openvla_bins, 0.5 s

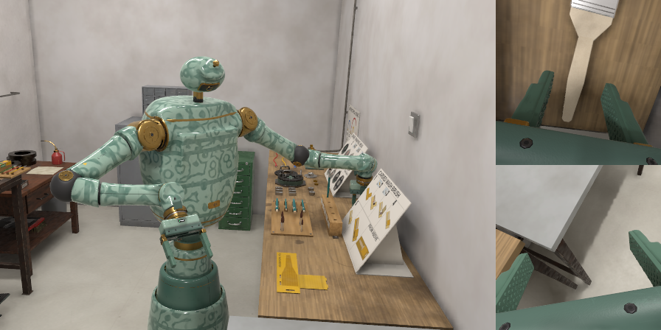R -157 259 1218, 38 81 -45, -85 12 -52, 100. L 501 188 1948, -1 93 38, 99 6 -11, 51. Base. Camera 729, 3 -97 -26

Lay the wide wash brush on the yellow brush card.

128 128 128 128 128 128 232 127 160 136 128 128 128 117 128 128 128
